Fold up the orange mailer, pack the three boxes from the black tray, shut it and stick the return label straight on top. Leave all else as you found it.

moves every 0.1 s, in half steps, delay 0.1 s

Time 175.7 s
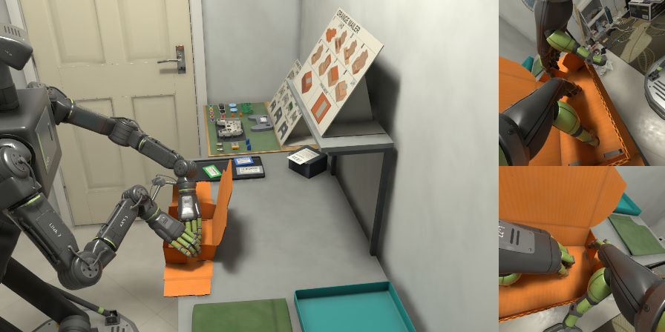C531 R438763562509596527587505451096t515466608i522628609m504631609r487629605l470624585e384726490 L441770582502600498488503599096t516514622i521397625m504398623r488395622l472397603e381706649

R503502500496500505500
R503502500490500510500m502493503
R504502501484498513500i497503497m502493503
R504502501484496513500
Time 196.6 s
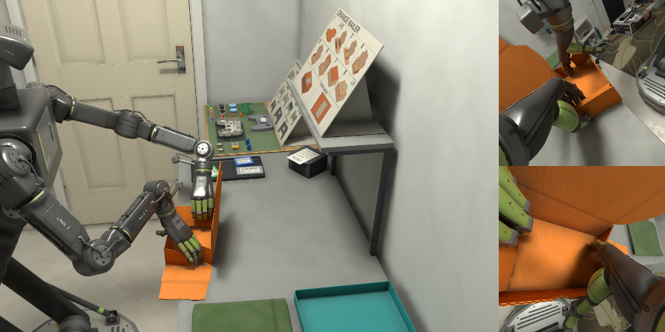C531 R436768562476596512584527453096t515464607i521628609m504629609r487629606l470624585e391723499 L450762600499599489505511599026t515469623i521428625m504427625r488428621l473430609e386699649

L500498503491500498500t500497500i500505500m500502500r500501500
L501500508477498499500t501495499i500506499l500501500
L501500511482498500500t501493499i499507499m500503500r500501500
Rm500488507 L502500504504500498500t501493498i499508498m501504499r500502500l500502500
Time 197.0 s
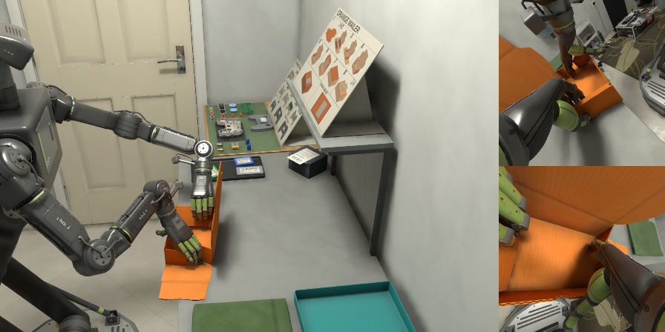C531 R436768562476596513584527453096t515464606i521628609m504629609r487629606l470624585e391723499 L450762600499598481505519598024t515468623i521429626m504428625r488429622l473431609e385700649

L500500497521500499500i499509498m501505498
L499500494527500499500t500494498i500509498m500505499l500502500
L499500494520500498500t500493498r500502500
L500500497508500499500t500492498i500507499
